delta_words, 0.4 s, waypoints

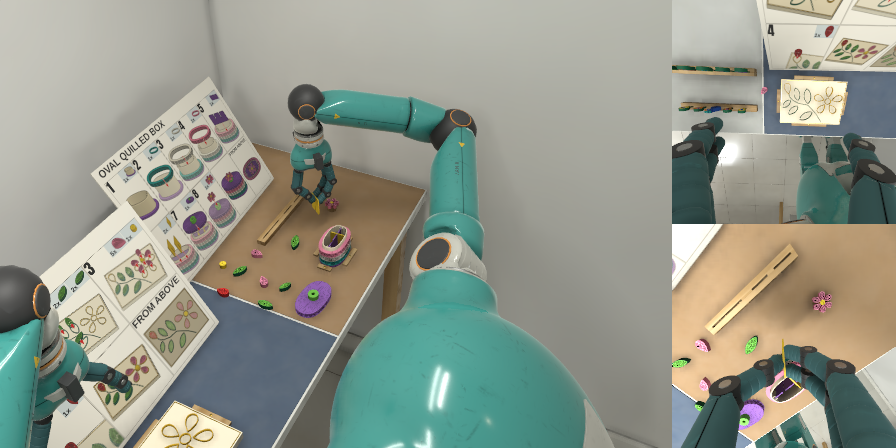R -56 806 1019, 4 100 2, 89 -4 45, 0, tips 0 -7 145, 12 7 146, -12 7 146. L -318 655 372, 0 100 0, 45 0 89, 126, tips 0 75 145, 12 -74 147, -12 -74 147. Base. Camera 915, -1 66 75, 100 1 0

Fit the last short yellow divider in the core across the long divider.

R right 25 near 57 ccw 26t500510495i500491496m500492497 L right 0 B500500500
